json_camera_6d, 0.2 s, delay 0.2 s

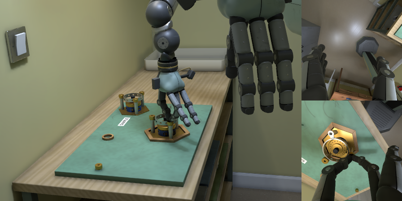R 60 48 1248, 6 94 33, 61 23 -76, 0, tips 0 -7 144, 23 94 137, 0 6 146, -23 105 127. L 129 -25 544, 6 95 32, -9 -31 95, 126, tips 0 76 145, 23 -74 147, 0 -74 147, -23 -74 147. Base. Camera 540, -6 -95 -32
{"right": {"position": [0.060, 0.048, 1.248], "rotation": [0.793, -0.249, 0.557, 0.606, 0.227, -0.762], "gripper": 0.000, "thumb": [0.000, -0.007, 0.144], "index": [0.023, 0.094, 0.137], "middle": [0.000, 0.006, 0.146], "ring": [-0.023, 0.105, 0.127]}, "left": {"position": [0.129, -0.025, 0.544], "rotation": [-0.994, 0.086, -0.062, -0.087, -0.315, 0.945], "gripper": 0.126, "thumb": [0.000, 0.076, 0.145], "index": [0.023, -0.074, 0.147], "middle": [0.000, -0.074, 0.147], "ring": [-0.023, -0.074, 0.147]}, "base": [0.000, 0.000, 0.000]}

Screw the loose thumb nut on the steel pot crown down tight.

{"right": {"position": [0.060, 0.056, 1.250], "rotation": [0.949, 0.037, -0.313, -0.307, 0.327, -0.894], "gripper": 0.000, "thumb": [0.000, -0.005, 0.143], "index": [0.023, 0.098, 0.133], "middle": [0.000, 0.003, 0.145], "ring": [-0.023, 0.106, 0.126]}, "left": {"position": [0.128, -0.024, 0.544], "rotation": [-0.994, 0.086, -0.063, -0.087, -0.315, 0.945], "gripper": 0.126, "thumb": [0.000, 0.076, 0.145], "index": [0.023, -0.074, 0.147], "middle": [0.000, -0.074, 0.147], "ring": [-0.023, -0.074, 0.147]}, "base": [0.000, 0.000, 0.000]}
